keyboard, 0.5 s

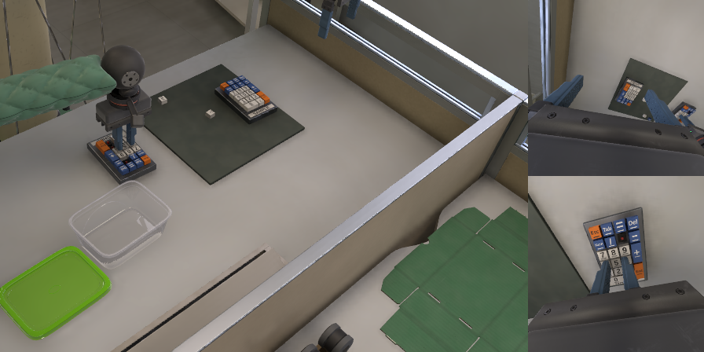R -177 1037 1068, -1 100 0, -76 0 -65, 21. L 279 803 1285, 0 100 0, -61 0 -79, 110. Camera 1088, 10 72 69, 99 -13 0

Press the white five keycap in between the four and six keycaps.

R> a1 f1 x14
